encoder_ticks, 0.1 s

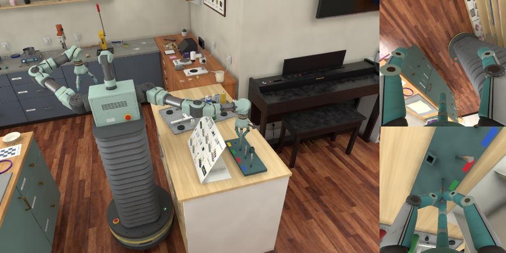R joints 96 140 -91 48 -131 109 -37, -260 -750 140, 0 0 -100, 0 100 0, 3, tips 0 -10 145, 7 4 146, -9 5 146. L joints 117 45 -87 112 -109 128 -65, 404 205 377, 0 0 -100, 0 -100 0, 142, tips 0 82 147, 71 -41 147, -71 -41 147. Torso joints 438. Base. Camera -1569 -120 1232, 80 -18 -57, -25 -97 -5
3145,3643,1016,2592,558,3285,1623,3,0,-10,145,7,4,146,-9,5,146,3380,2556,1054,3325,807,3503,1312,142,0,82,147,71,-41,147,-71,-41,147,438,0,0,2048

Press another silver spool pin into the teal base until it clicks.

3157,3645,1009,2591,556,3276,1625,20,-1,11,131,-19,-11,124,18,-11,122,3380,2556,1054,3325,807,3503,1312,142,0,82,147,71,-41,147,-71,-41,147,438,0,0,2048
